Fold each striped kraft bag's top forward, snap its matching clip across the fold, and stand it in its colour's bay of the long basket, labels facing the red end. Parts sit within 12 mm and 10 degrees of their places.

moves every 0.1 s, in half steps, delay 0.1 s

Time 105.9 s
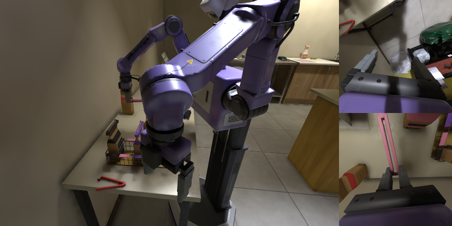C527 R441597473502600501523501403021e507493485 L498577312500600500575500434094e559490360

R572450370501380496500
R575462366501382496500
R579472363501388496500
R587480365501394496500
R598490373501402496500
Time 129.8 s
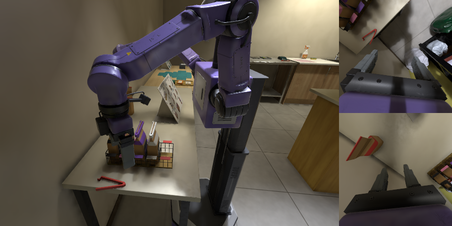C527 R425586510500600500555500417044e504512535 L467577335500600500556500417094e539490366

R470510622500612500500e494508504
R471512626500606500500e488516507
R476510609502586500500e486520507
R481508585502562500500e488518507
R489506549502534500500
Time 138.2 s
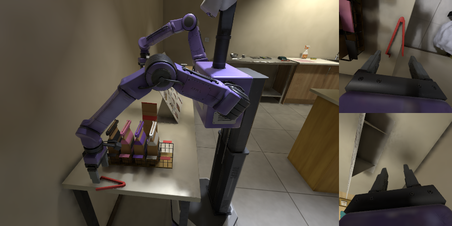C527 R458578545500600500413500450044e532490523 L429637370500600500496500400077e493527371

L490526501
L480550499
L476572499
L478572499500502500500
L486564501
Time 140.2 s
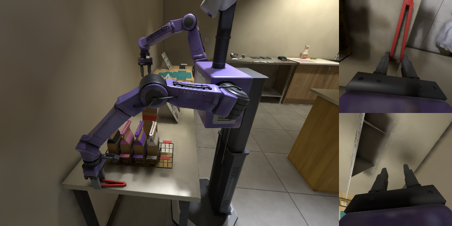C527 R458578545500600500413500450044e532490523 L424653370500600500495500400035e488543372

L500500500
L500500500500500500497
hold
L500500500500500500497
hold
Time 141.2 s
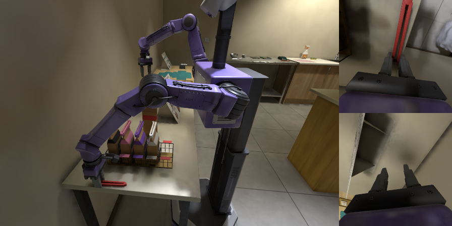C527 R458578545500600500413500450044e532490523 L424653370500600500495500400021e488543372

hold
L502482500
L506448500
L508404500
L512368501
L516348507500502500500
L521338515500504498500
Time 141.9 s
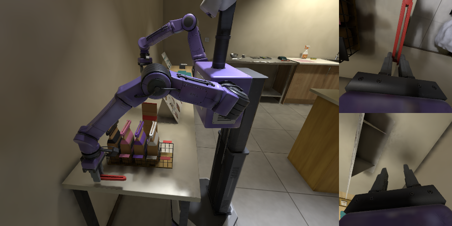C527 R458578545501600500413500450044e532490523 L426637370500600500495500400021e493527371

L523338525500506496500
L526342537500508496500
L529352557502508496500
L534366580502508496500
L538388606500506496500
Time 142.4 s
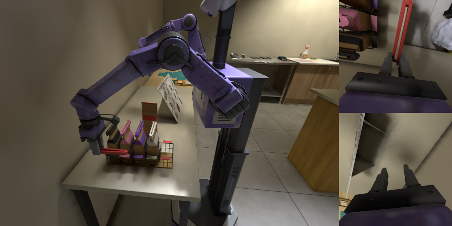C527 R458578545501600500413500450044e531490523 L431604377500600500490500400021e506508375

L543414630500508496500
L546440644500508496500
L548458652500508494500
L552474655500508494500
L554488657
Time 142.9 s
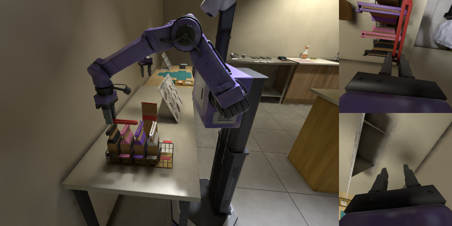C527 R458578545501600500413500450044e532490523 L440588405503600499485500401021e514500389

L556502657500506498500e515500563
L556510655500506498500e503508548
L556516653e488516531
L556518651502504498500e477524525
L551520633e475528521
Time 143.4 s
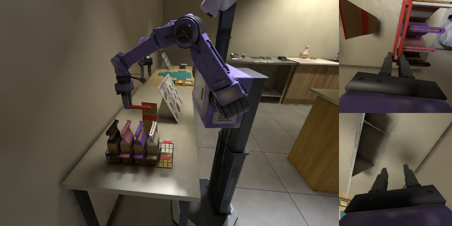C527 R458578545500600500413500450044e532490523 L451589438504600498481499402021e514502399

L544518606e479524521
L532512570e485518513
L518508537
hold
hold
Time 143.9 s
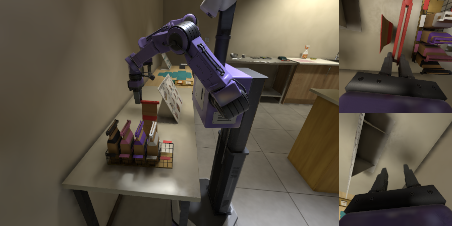C527 R458578545500600500413500450044e532490523 L459592456505600498480499402021e511506402

hold
hold
L495508522500498496490
L492518542500498492490e463542520
L495524554500498492490e455552520
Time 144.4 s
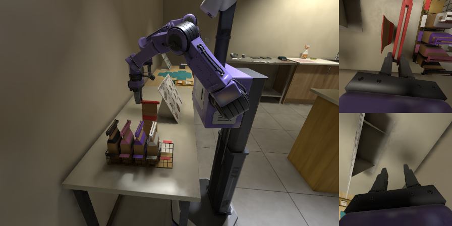C527 R458578545500600500413500450044e532490523 L458592458506600499481500402021e509508404

L499524550e461546512
L502520540e477534511
L505514528e484524507
L507502512e490512499
L502492496e493502486
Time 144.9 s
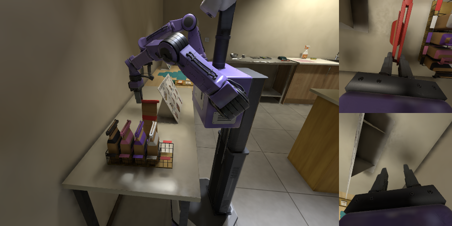C527 R458578545500600500413500450044e532490523 L458596467508600499481501402020e503515406

L495488476e497492476
L492488466e497488472
L495500472
L501512488
L502516506
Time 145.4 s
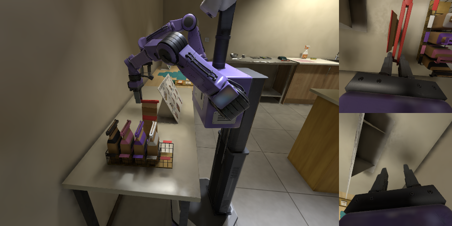C527 R458578545500600500413500450044e532490523 L457595463508600499481501402020e503514402

L503512516
L503510520
L505512518
L505516516
L505520512
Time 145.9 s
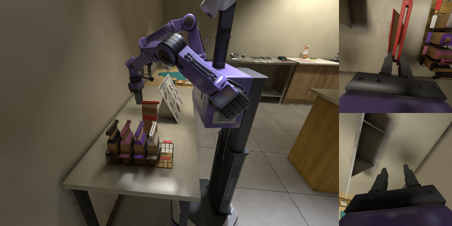C527 R458578545500600500413500450044e532490523 L458598466508600499481500402020e502516405

L503522510
L500524506e488516499
L500520502e486518493
L498516498e485516489
L500512496e490512495
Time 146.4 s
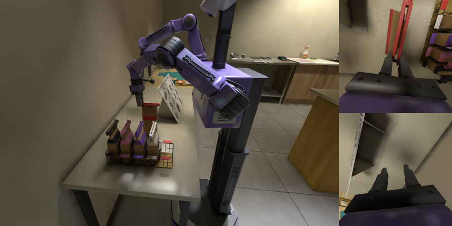C527 R458578545500600500413500450044e532490523 L458602468508600499481500402020e500519405

L500512498
L500514500
L502520500
L502526500500500502500
L500530500500500506500
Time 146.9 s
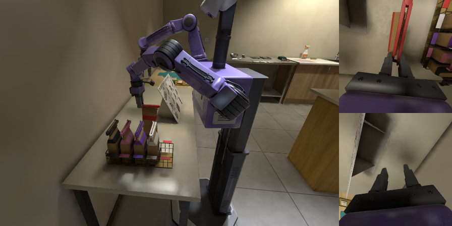C527 R458578545500600500413500450044e532490523 L458605468508600499481500402020e499521405

L500532500500500508500
L500530502503500510500
L500522502502500508500
hold
hold
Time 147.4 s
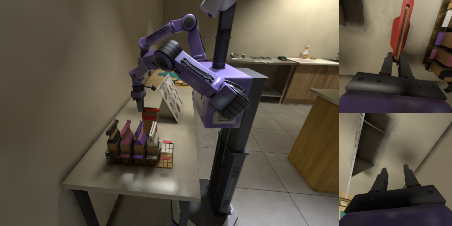C527 R458578545500600500413500450044e532490523 L458611468503600500481500402020e500521405

hold
L502500500500500500510
L502500500500500500503
L504502500500500502500
L522508493500500504500
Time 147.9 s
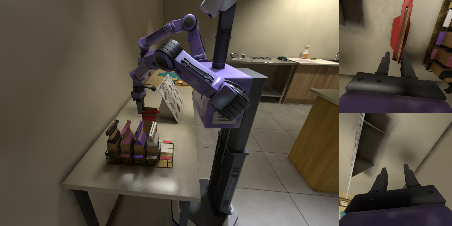C527 R458578545500600500413500450044e532490523 L458611468503600500481500402023e500520405

L541514488500500506500
L539512488500500506500
hold
L508502498
hold
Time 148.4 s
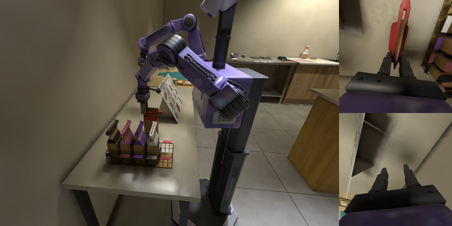C527 R458578545500600500413500450044e532490523 L464613466499600500481500402024e503516405

R498500500
L502502500500500498490
hold
hold
hold
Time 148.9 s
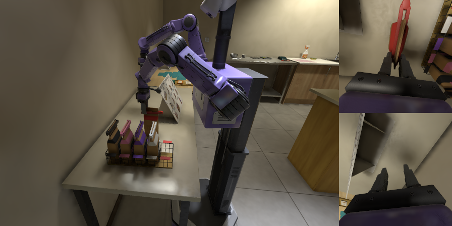C527 R458578545500600500413500450044e532490523 L464613466499600500482500402022e503516405

L500500500
L500494500
L500488500
L498486500
L498486500
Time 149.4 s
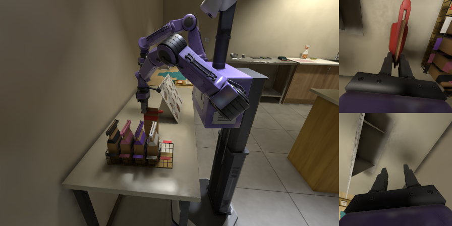C527 R458578545501600500413500450044e532491523 L464611467500600500481500402021e503515404

L498490500
hold
hold
L500500500500500500490
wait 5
L500500500500500500507
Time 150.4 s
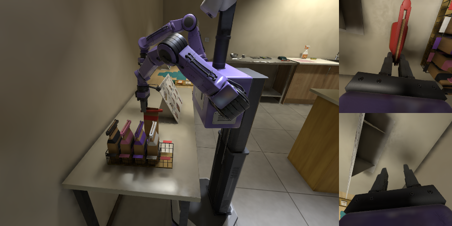C527 R458578545500600500413500450044e532490523 L464610467500600500482500402020e503515404

hold
L500496500
L500494500
L500492500
hold
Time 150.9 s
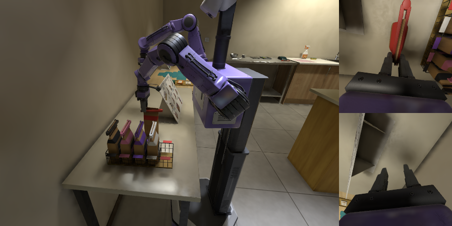C527 R458578545500600500413500450044e532490523 L464610467500600500482500402021e503515404

hold
hold
L500498498500500500490
hold
hold
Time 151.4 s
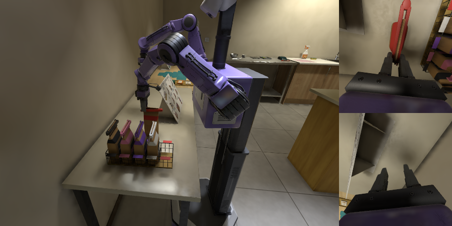C527 R458578545500600500413500450044e532490523 L464609467500600500482500402021e503515404

L502500500
hold
hold
hold
L500500500500502500510
L500500498500502500503
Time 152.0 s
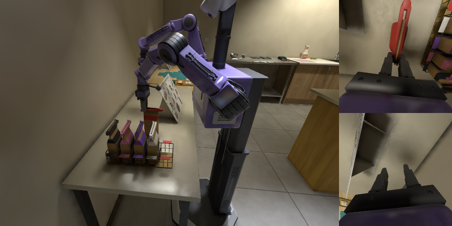C527 R458578545500600500413500450044e532490523 L464609467500600500482500402020e503515404

L500502498
L502516498e492508500
L502530500e490512503
L504528500e492512504
L502516500e496506504
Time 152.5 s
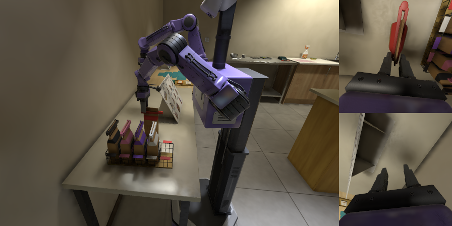C527 R458578545500600500413500450044e532490523 L464612467500600500481500402024e502516404

Le500502500
hold
hold
L500500500500500500492
hold
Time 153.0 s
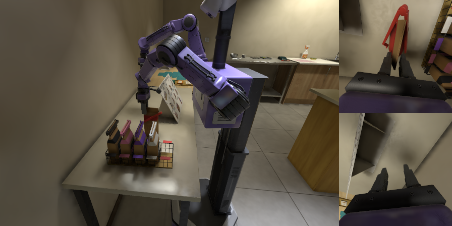C527 R458578545500600500413500450044e532490523 L464613467500600500481500402024e502516404

hold
hold
L500496500
L500488500
L498482500
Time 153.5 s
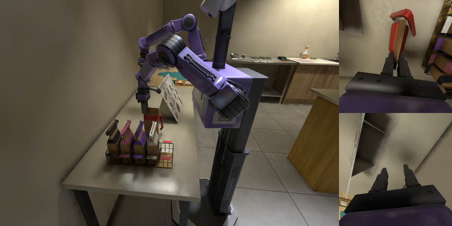C527 R458578545500600500413500450044e532490523 L464613467500600500481500402016e502516404

L498482500
L498486500
hold
hold
hold
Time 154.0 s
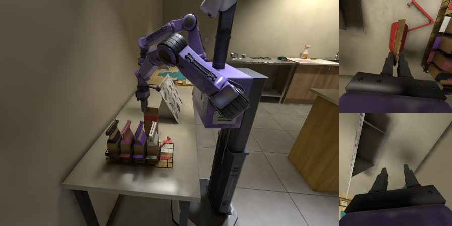C527 R458578545500600500413500450044e532490523 L464610467500600500481500402016e503515404

L500500498500498500484
hold
hold
hold
hold
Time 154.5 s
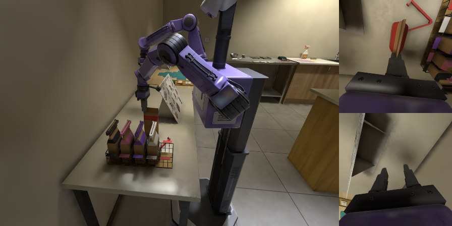C527 R458578545500600500413500450044e532490523 L464610466500600500482500402003e503515404

hold
L488492505
L474484507
L453482513
L439488515e477538513
L427492518e465558512
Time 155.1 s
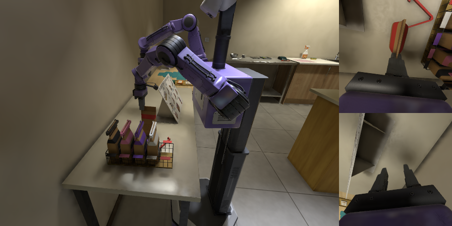C527 R458578545500600500413500450044e532490523 L457608468500600500482500402003e501519405

L423496520e465566514
L423498520e469574518
L429502518e475574523
L448508511e483560519
L472514507e491540513
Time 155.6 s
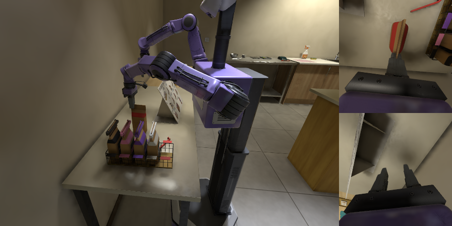C527 R458578545500600500413500450044e532490523 L442608472500600500482500402003e495534410

L490514503
L498508500500502500540
L500502498500500500540
L502502498500500500521
hold
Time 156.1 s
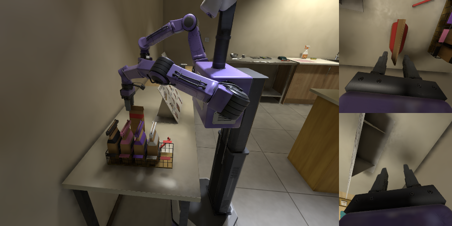C527 R458578545500600500413500450044e532490523 L440610472500600500482500402044e494536410

L500496500
L500476500
L500452500
L502432500
L502426500
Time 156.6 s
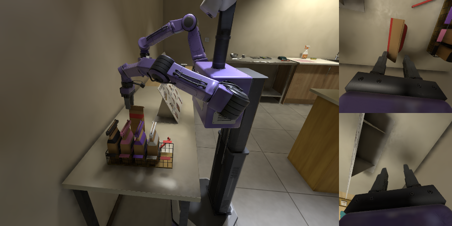C527 R458578545501600500413500450044e532490523 L440604472499600500482500402044e495533410

L502428500
L500436500
L500458500
L500480500
hold
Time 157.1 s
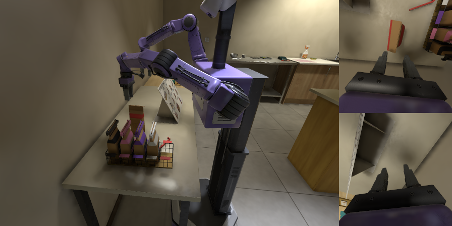C527 R458578545500600500413500450044e532490523 L441592472500600500482500402044e497529410

hold
hold
hold
hold
hold
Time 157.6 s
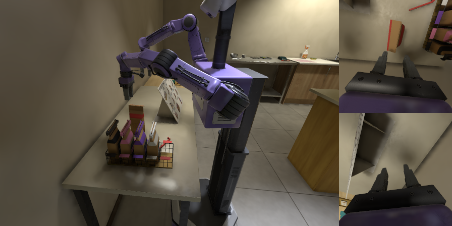C527 R458578545500600500413500450044e532490523 L440592472500600500482500402044e497529410

hold
hold
R490502464500486500540 L506494462
R480506427500468502540 L514490423e498446416
R470508381502442502540 L519482377500496500500e503426376
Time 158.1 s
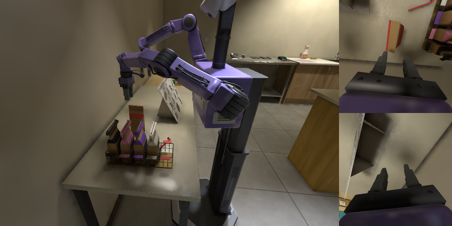C527 R456578541500600499417500444077e531490522 L441592468499600499482499402044e497525405

R468508353502422502517 L524480353500490500500e513428363
R473510337502406504500 L523478341500478500500e527432362
R483514335500394504500 L525478338500468498500e539440368
R497520338500384504500 L526480342500458498500e550448377
R510526341500378504500 L528480342500452498500e558456385
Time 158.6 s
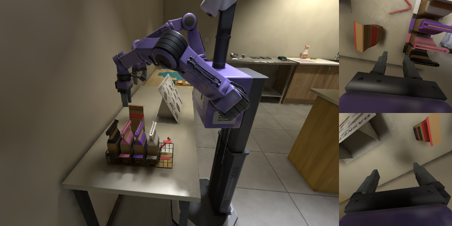C527 R452581508498600501471500404094e528490518 L446587435499600500498500400044e503511376

R520528343498376506500 L528482340500446498500e564462392
R530532342496376506500 L529484338500442498500e571470398
R538540346496376504500 L529486336498440498500e575476404
R546550351496376504500 L531486338498440498500e577484412
R557562359494382504500 L530484340498440498500e580490418
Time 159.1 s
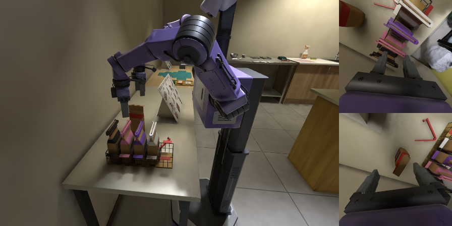C527 R458589475496600497559500419094e521493518 L453584401499600500539501408044e518504354

R563574366494390502500 L530486340500440498500e582496424
R574588378494402502500 L530486340500442498500e582502428
R578600392496414502500 L531486338498446498500e581508434
R581612408496438500500 L533486338498452498500e579514438
R580620424496462500500 L534484342498458498500e575518444
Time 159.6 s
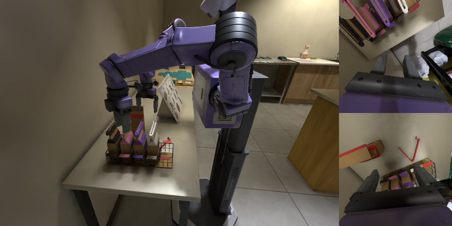C527 R473608449498600493597500476094e508500509 L459581368499600501572501431044e536505338

R571622446 L532484354498470498500e566552424
R562620465498494500500 L531484366498482498500e555602399
R551610481 L528488382e540634394
R540594492 L525490401498496500500e529630414
R528566499 L518494427e519592449
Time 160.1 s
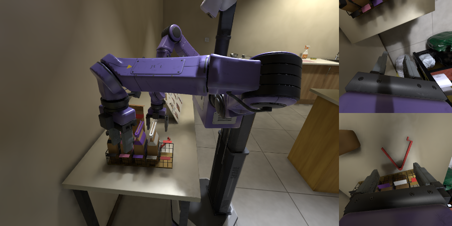C527 R486632441499600492599499484094e503507489 L466578340499600501581501441044e548525319

R514536503 L512494461e509548475
hold
hold
L500500500
hold
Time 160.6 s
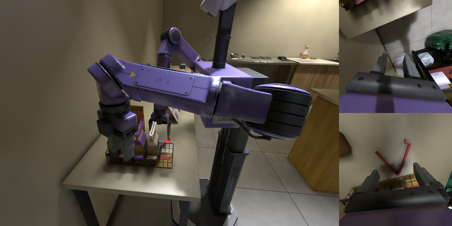C527 R488637442499600491599499484094e502509485 L468577336499600500581501442044e549531316

hold
hold
L500500500
L500500500
hold
